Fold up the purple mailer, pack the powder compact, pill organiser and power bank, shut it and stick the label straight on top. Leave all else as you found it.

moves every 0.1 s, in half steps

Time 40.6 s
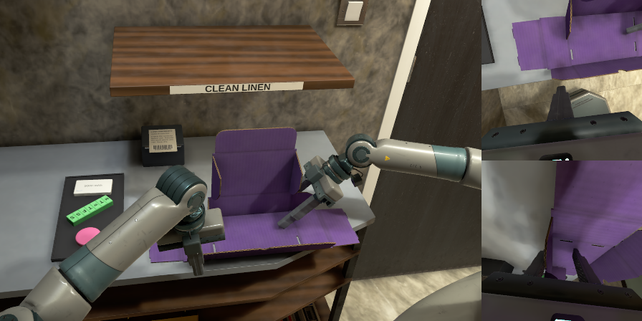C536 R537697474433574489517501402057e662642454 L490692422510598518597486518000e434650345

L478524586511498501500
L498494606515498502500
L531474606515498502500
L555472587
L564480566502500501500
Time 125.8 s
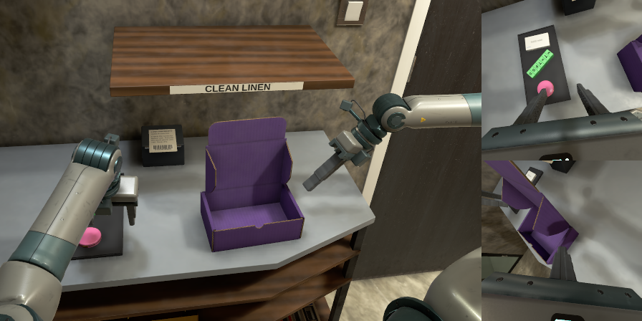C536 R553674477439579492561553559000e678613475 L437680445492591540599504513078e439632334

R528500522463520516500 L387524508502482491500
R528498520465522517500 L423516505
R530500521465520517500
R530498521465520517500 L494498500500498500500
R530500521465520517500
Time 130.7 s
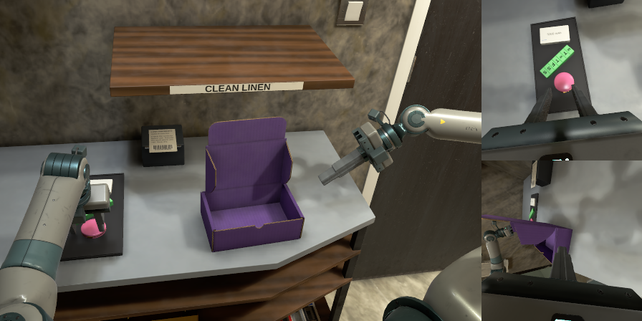C536 R563675485422559480557581515000e695627468 L424688449492591540598500520051e440635337

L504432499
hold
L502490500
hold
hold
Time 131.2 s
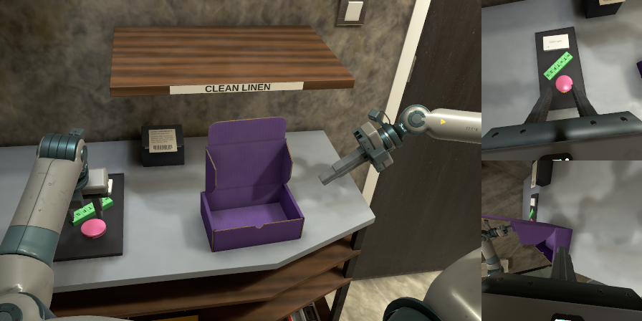C536 R563675485422559480557581515000e695627468 L424680449492592539598500520051e439632338

L501496504502496501528
L500496510505490503540
L501500522510478506500
L500502533512468507513
L498504540515464509500
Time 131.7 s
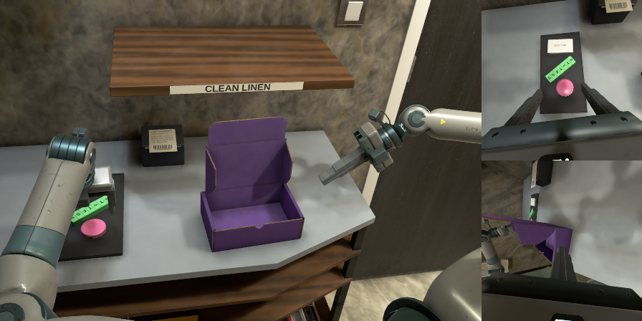C536 R563675485422559480557581515000e695627468 L424680452485589542595501531100e440633339

L496504540515462509509
L494506541515460509500
L496506540517460508510
L496506540517460510500
L496504540517462510509
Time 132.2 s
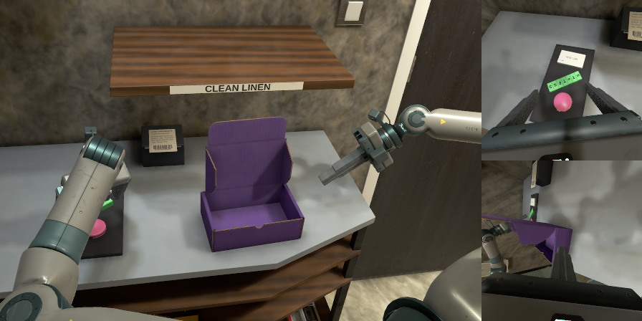C536 R563675485422559480557581515000e695627468 L423682462466583545582502558119e443637347

L496504540515462511500
L495502536515464509500
L498502525510474506500
hold
hold
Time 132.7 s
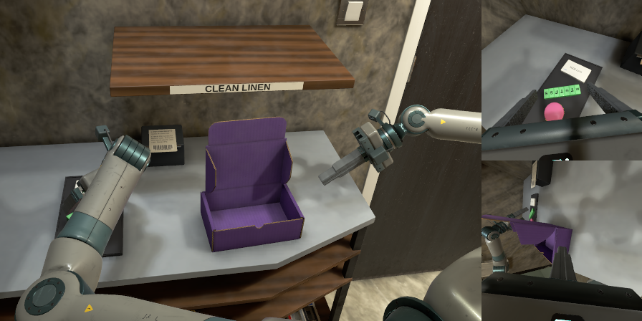C536 R563675485421559480557581515000e695627468 L422683469452577542566500575128e446641356

hold
hold
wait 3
L500500498
hold
hold
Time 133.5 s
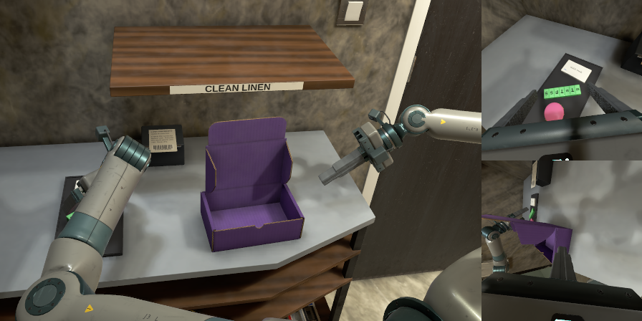C536 R563675485421559480557581515000e695627468 L422683469452577542566500575128e446641356

hold
L493520504e504502509
L484542510
L484556510
L491554504
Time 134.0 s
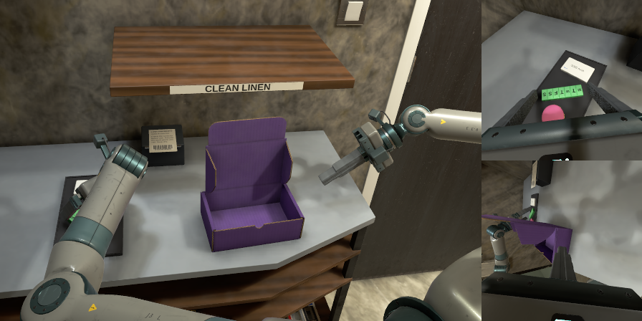C536 R563675485421559480557581515000e695627468 L419690471452577542566500575128e447643357

L496538499
L500522498
hold
hold
hold
L501498498500500500497
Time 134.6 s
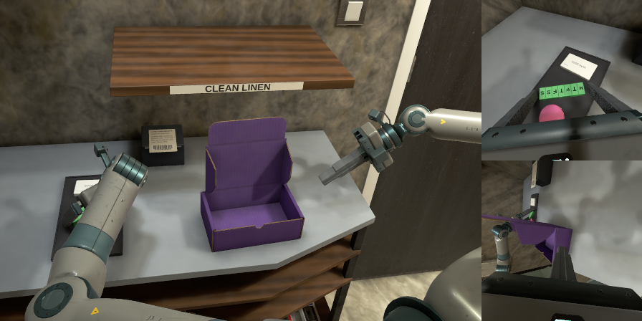C536 R563675485421559480557581515000e695627468 L419695471452577542566500575128e448646356

hold
L501498498500500500497
hold
L500498498500500500497
hold
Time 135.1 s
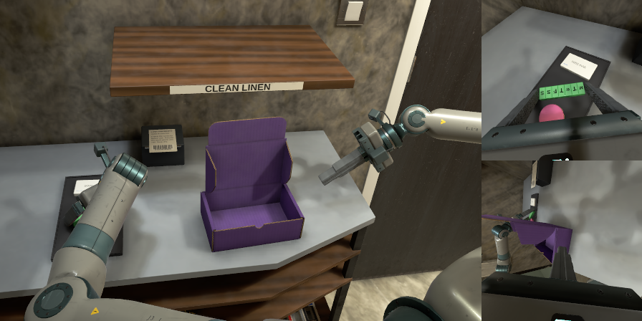C536 R563675485421559480557581515000e695627468 L419695471452577542566500575119e448646356

L501496498500500500497
L502496500
L502496500500500500497
hold
L501498498500500500497
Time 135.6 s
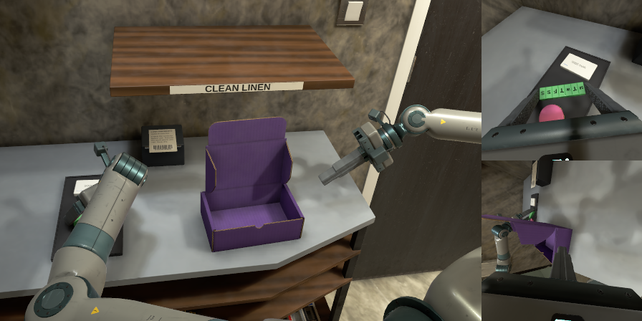C536 R563675485421559480557581515000e695627468 L419695471452577542566500575114e448645357

hold
L501484498500500500497
L500460498
L500432498
L500412498
L501420498
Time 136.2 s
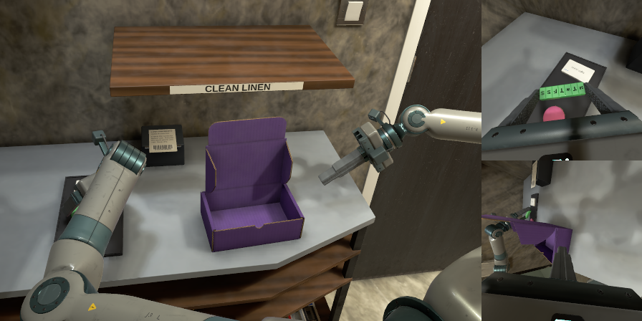C536 R563675485421559480557581515000e695627468 L419685471452577542566500575114e447642357

L501448498
L501480498
hold
hold
L541494483500508502500e494500483
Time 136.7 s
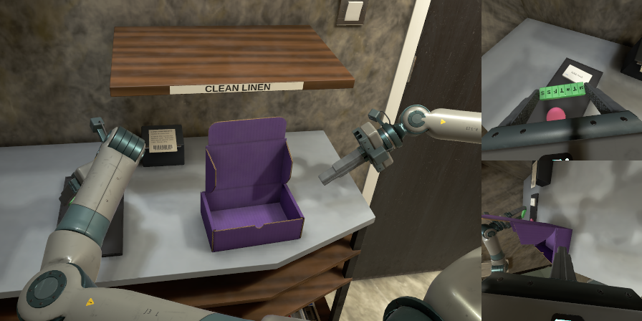C536 R563675485421559480557581515000e695627468 L419679471452577542566500575114e447639358

L582488467500516502500e487500466
L614484455500522500500e485502456
L620484453500524500500e485500458
L622486453500524498500
L620488453500524498500
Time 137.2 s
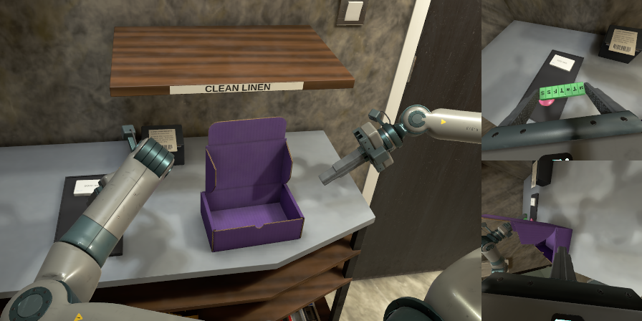C536 R563675484421558480557581515000e695627468 L440676462458576549576501565114e444639349

L620486453500524498500
L620486453500524498500
L623486457500524498500
L625488464500524498500
L625492481498522500500e511504534
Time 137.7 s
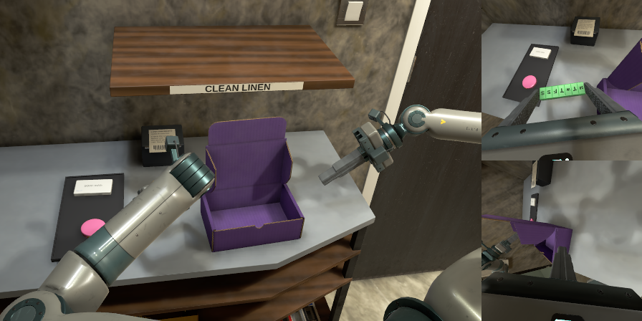C536 R563675485421558480557581515000e695627468 L467674453468576556587500550114e443640346

L626496499498520500500
L625496514500520500500
L625498520500518498500
L623498523500518498500
L625498522500518498500e544512586
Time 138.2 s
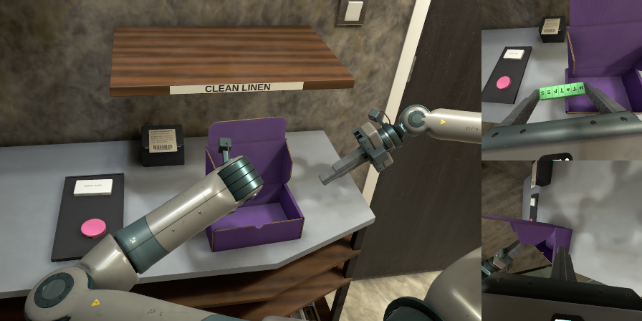C536 R563675485421559480557581515000e695627468 L494673455476577560593500537114e449643361

L624498525500518500500e549510587
L615498531500518500500e552508584
L577502551e544506569
L533504572
L494510590
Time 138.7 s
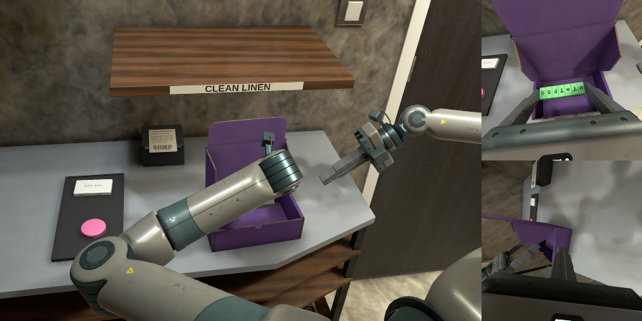C536 R563675485421558480557581515000e695627468 L515674465482577562596501527114e459644378

L480518592501502498500
L480548567
L488578534502502500500
L494594510e508550483
L498590499e508546482
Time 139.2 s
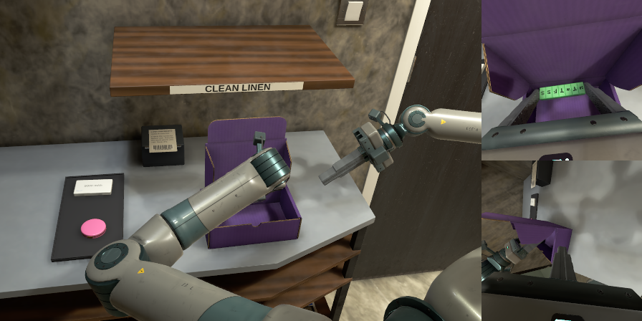C536 R563675485421558480557581515000e695627468 L512686479484577562597500526114e463650380

L497564497
L499540496
L499520496
L500512498500500500506
L500504498
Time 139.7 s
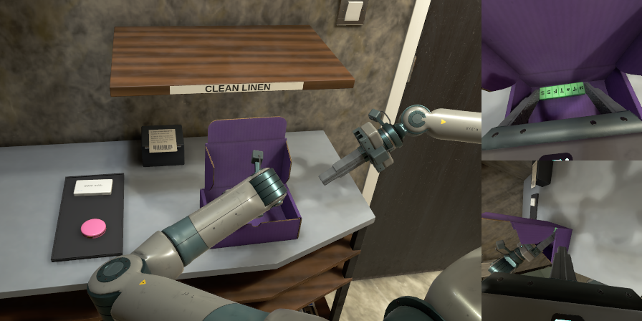C536 R563675485421558480557581515000e695627468 L512696479484577562597500526116e463655377

hold
hold
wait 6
L499462496
L499426496
L500394494
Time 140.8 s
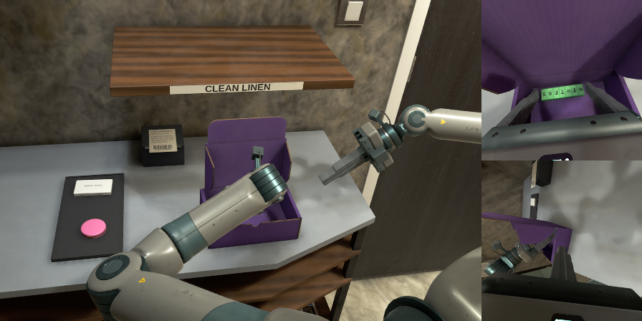C536 R563675485421558480557581515000e695627468 L512691479484577562597500526120e463653378

L504390483e491440521
L512410450e485448506
L520438415
L521464396
L508476399
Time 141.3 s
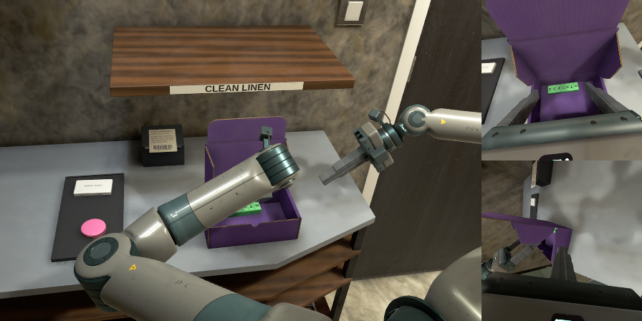C536 R563675485421558480556581515000e695627468 L515673467484576562597500526120e459644378

L465486420
L419492442
L385496455
L374498459e439478379
L371496462e444474376
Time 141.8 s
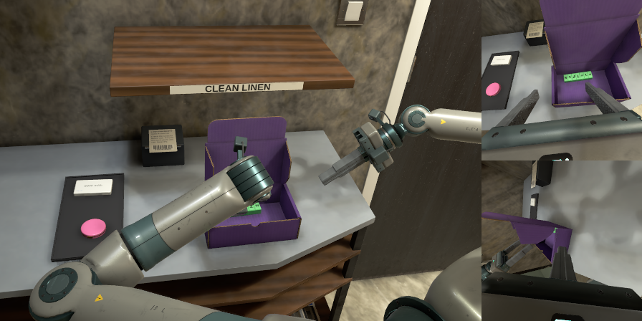C536 R563675485421558480557581515000e695627468 L499671453484577562597500525120e448641358

L372496466e454472382
L372498474
L375502488
L381508518500502500500
L388512547500504502497
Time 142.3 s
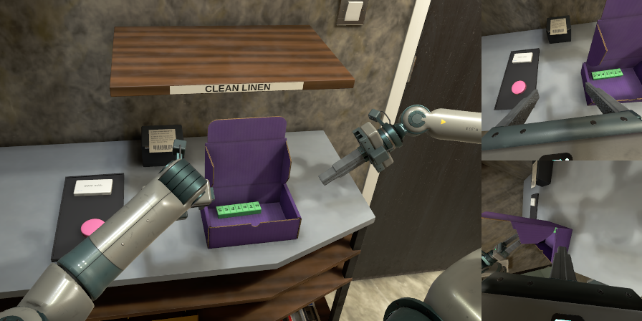C536 R563675484421559480557581515000e695627468 L470672450484577562597500525120e440636336

L395518566500506502500
L399520573
L401520574502504501500e507500537
L402520576502506500500e510500549
L402520576500506502500
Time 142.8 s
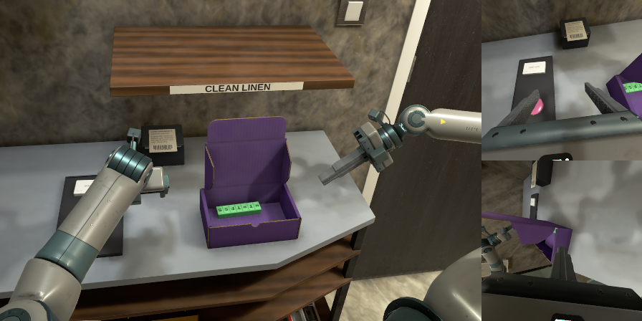C536 R563675485422559480557581515000e695627468 L447676466487577563598500521117e441636340

L402520576500506502500
L404520576500506502500
L404520576502504501497
L407518575502504501500
L411518572500504502500
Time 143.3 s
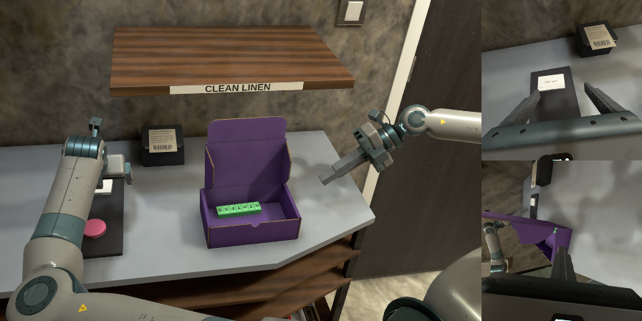C536 R563675485422559480557581515000e695627468 L425681483490577563599499516114e446638356

L437512551
hold
L496500507500500502500
hold
hold
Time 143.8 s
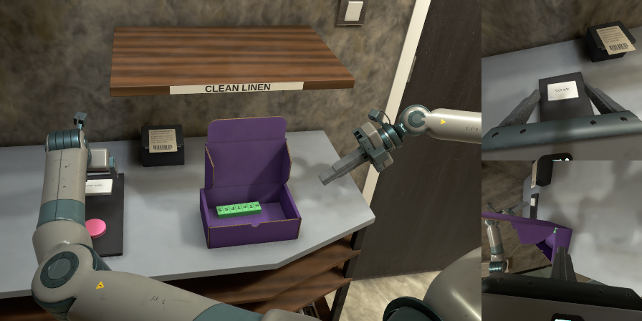C536 R563675484421559480557581515000e696627468 L416683489491577564599500514114e450637365

L498520517
L495542530
L495556530
L498554517
L499538504
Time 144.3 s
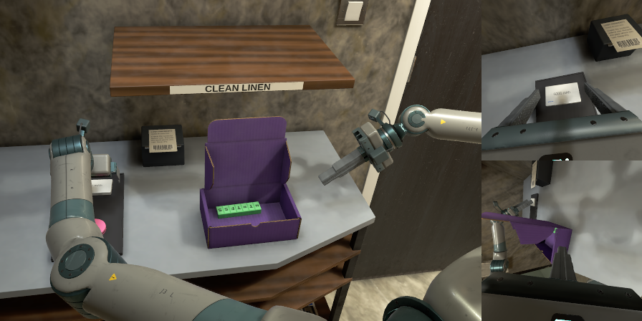C536 R563675485421559480557581515000e695627468 L415692494491577563599500514114e454640372

L501522498
hold
L501502498
hold
L501498498500500500497
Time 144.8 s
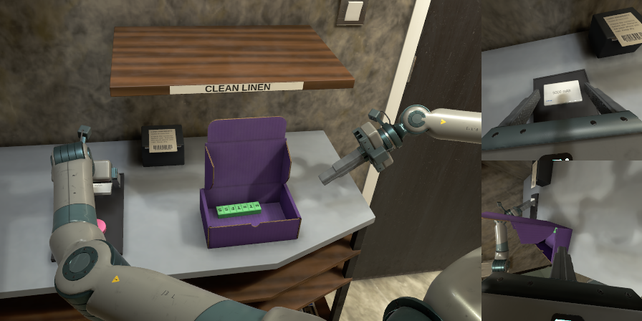C536 R563675485421559480557581515000e696627468 L415695494491577563599500514114e455642372

hold
L501496498500500500497
hold
L501496498500500500497
L501498498
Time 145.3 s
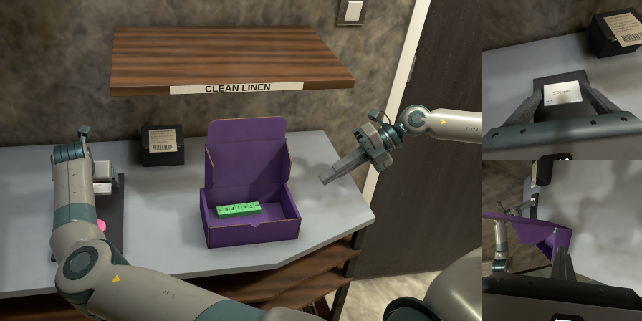C536 R563675485421559480557581515000e696627468 L415695494491577563599500514105e455641372

L501498498500500500497
hold
L501498498500500500497
hold
L501496498500500500497
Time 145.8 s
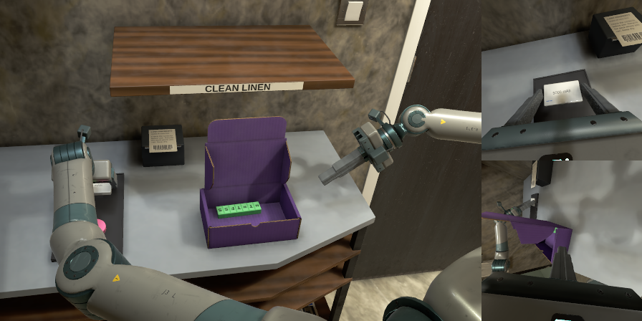C536 R563675485421559480557581515000e696627468 L415695494491577563599500514099e455641373

hold
L503496497502500500497
hold
L501498498500500500497
hold
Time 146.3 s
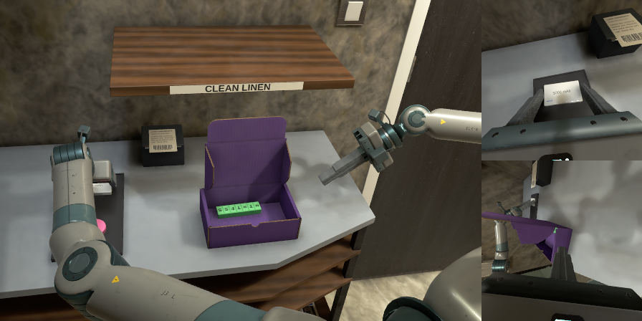C536 R563675485421559480557581515000e696627468 L415695494491577564599500514095e455642372

L501494498
L501472498
L501446498e496472501
L501418498502500500497e490456500
L501408496e490454502
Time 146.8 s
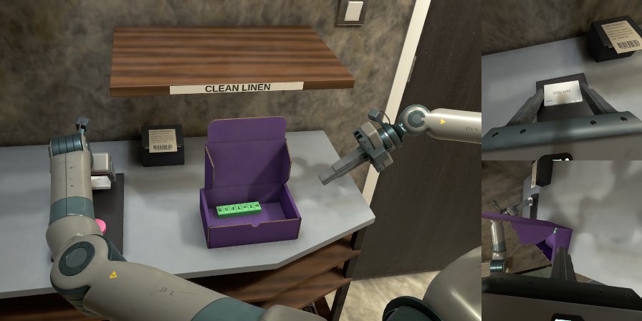C536 R563675485421559480557581515000e696627468 L415688494491577563599500514095e453638372

L503430497
hold
hold
hold
hold
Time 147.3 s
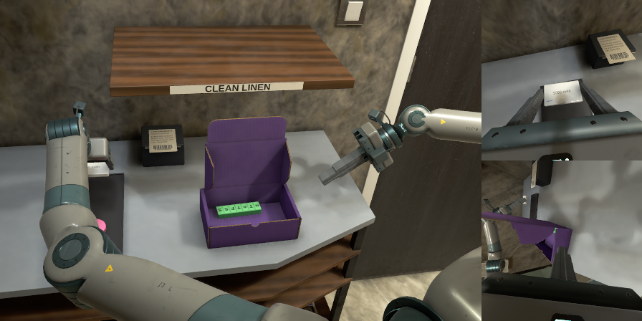C536 R563675485421559480557581515000e696627468 L415679494491577564599500514095e452633371

hold
hold
L503496497
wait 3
L533492475
L566490450500498502500
L590488432
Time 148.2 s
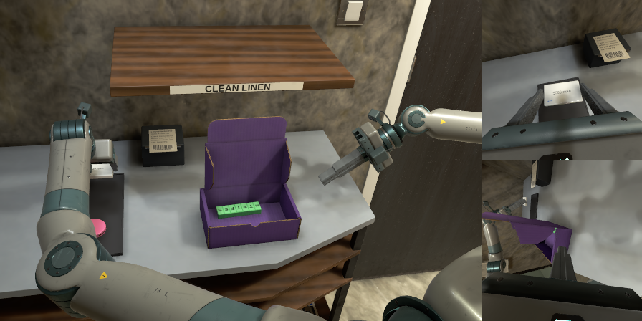C536 R563675485421558480557581515000e696627468 L420679491491577563599500515095e449635365

L599486426500498500500
L603486427
L605488426
L605486426500500498500
L605486424500498498500e485498448
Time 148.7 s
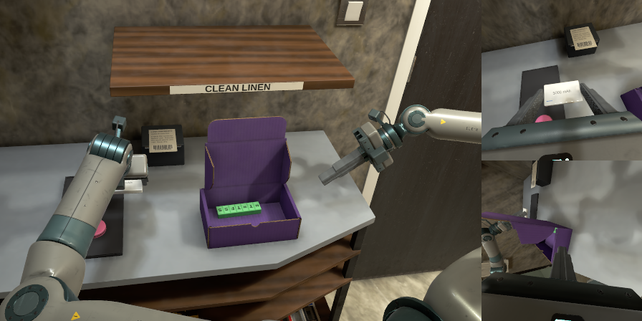C536 R563675485421558480557581515000e695627468 L442676475489577563599501516095e443637348

L603486425e486494454
L603486427
L605488426500500500500
L604486429500498500500
L610488444
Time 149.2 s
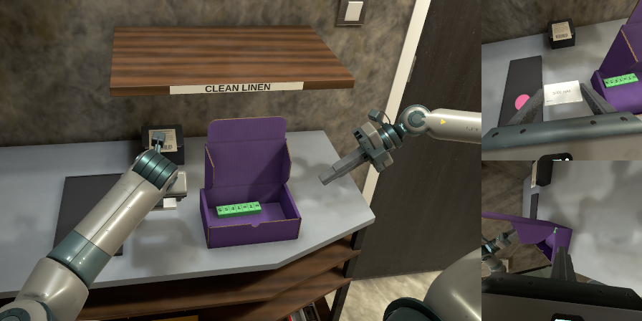C536 R563675485421559480557581515000e695627468 L465674459488576563598501518095e440636338

L615490465
L621494488500500498500
L623496504
L625498512500498500500e535518596
L625498514500498500500e543516605
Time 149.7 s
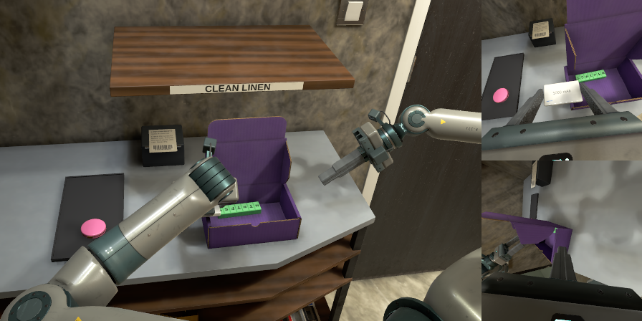C536 R563675485422559480557581515000e695627468 L490673456487576563598500519095e444640351

L624498518e550516609
L619498522e556518608
L585506545e554516594
L544516567
L512544563
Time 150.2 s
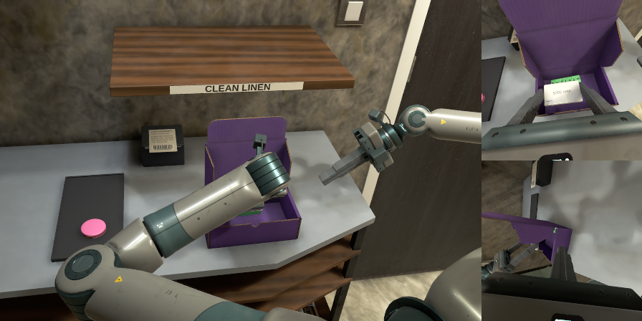C536 R563675485421558480557581515000e695627468 L512674464487577563598500520095e455644372

L499574537
L499592511
L498592499e509552479
L499570496e506538482
L497546497e506522490
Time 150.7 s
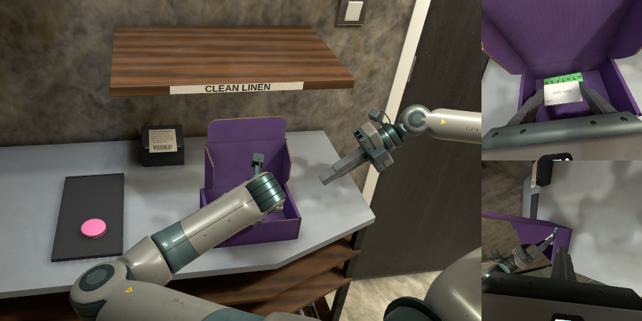C536 R563675485421559480557581515000e695627468 L512692469487577563598500520095e458653371

L500524498
L499518496500498498510
L500512498500498498505
hold
hold
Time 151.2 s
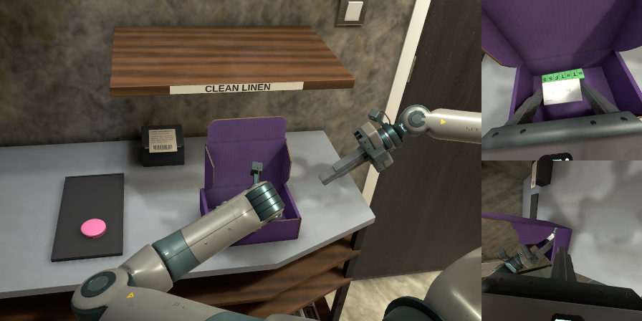C536 R563675485421558480557581515000e695627468 L512696469487576563598500521100e459656370

hold
hold
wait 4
L498498499
hold
hold
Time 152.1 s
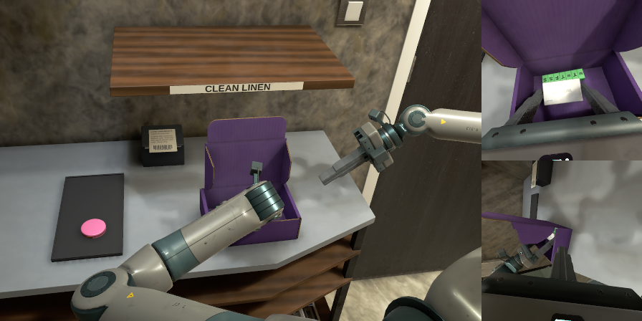C536 R563675485421558480557581515000e695627468 L512696469487576563598500521100e459656370

hold
L500498498500500500497
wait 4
L500498498500500500497
L500498498500500500497
L500498498500500500497
L500498498500500500497
L500498498500500500497
L501498496
